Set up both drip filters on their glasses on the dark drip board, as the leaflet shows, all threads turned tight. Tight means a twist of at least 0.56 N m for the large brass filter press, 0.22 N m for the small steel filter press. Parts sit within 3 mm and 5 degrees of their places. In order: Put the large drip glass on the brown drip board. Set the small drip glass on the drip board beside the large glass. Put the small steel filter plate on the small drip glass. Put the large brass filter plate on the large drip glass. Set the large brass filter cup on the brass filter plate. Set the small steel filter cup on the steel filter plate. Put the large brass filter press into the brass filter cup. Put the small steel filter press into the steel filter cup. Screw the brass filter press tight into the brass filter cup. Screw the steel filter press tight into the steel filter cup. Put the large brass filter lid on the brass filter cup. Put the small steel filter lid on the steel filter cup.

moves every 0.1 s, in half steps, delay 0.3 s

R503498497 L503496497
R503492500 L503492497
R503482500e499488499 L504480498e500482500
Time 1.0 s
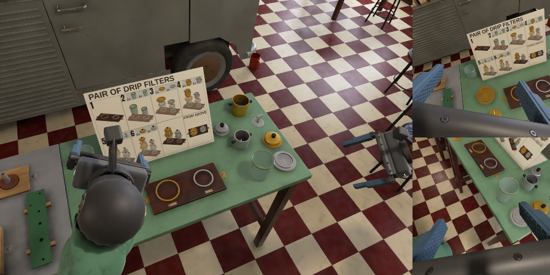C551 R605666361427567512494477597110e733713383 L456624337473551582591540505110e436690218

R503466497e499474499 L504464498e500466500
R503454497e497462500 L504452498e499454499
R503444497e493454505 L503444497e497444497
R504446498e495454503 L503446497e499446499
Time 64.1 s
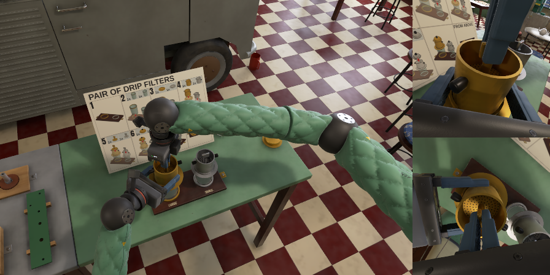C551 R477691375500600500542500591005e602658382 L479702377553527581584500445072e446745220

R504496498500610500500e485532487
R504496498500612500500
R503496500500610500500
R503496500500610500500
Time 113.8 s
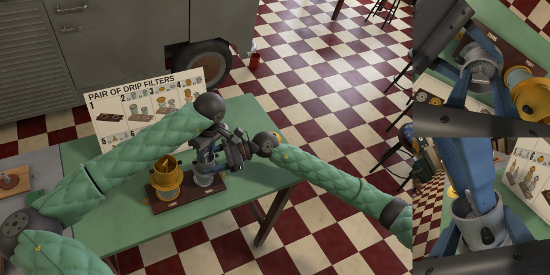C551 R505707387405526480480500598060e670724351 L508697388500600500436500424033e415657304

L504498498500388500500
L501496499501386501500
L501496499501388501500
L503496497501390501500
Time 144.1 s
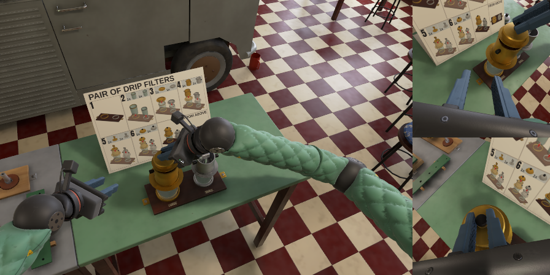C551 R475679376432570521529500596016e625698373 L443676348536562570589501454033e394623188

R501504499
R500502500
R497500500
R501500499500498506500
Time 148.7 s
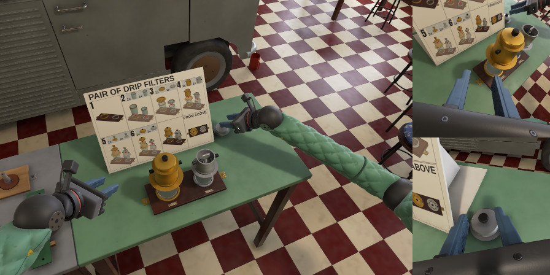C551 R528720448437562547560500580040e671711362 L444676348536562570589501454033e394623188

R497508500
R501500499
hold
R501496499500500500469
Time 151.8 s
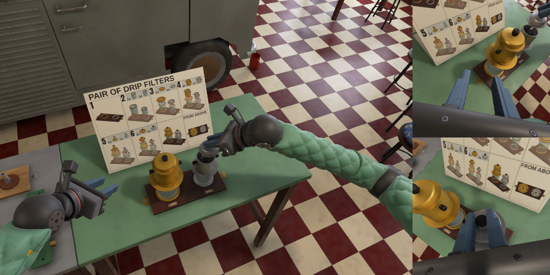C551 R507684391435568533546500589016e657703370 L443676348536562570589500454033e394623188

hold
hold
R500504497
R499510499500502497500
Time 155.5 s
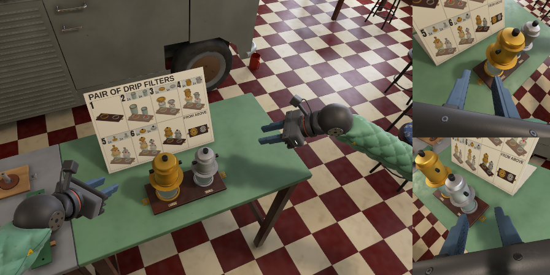C551 R550676394424562522529500596040e703696358 L444676349536562570589500454033e394623188

hold
hold
hold
hold
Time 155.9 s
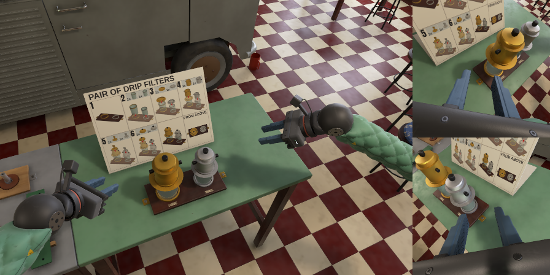C551 R550676394424562522529500596040e703696358 L444676348536562570589501454033e394623188

hold
hold
hold
hold
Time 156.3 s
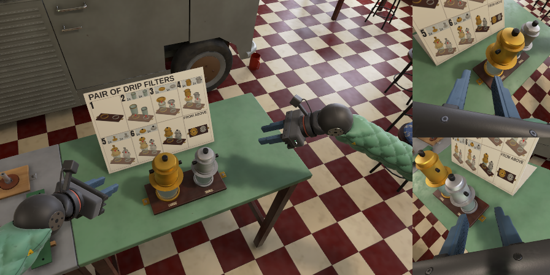C551 R550676394424562522529500596040e703696358 L444676348536562570589501454033e394623188

done
